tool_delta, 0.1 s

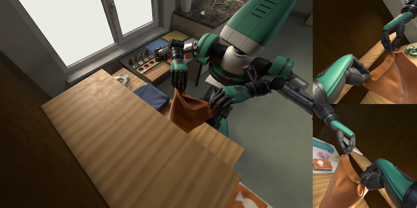R 97 510 457, 2 82 -57, 3 -57 -82, 0, tips 13 37 125, 22 51 126, 3 54 127, -12 43 120, -28 48 109. L 209 502 346, -57 82 -11, 80 58 17, 0, tips 14 -40 124, 22 -50 126, 5 -50 126, -12 -47 122, -28 -49 109. Base. Camera 949, -5 81 58, 100 6 0

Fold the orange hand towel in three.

R500500500500500500499t509548471i496473485m503483490r501499500l500500500 L500500500t508456472i496527486m500514492r500500500l500500500
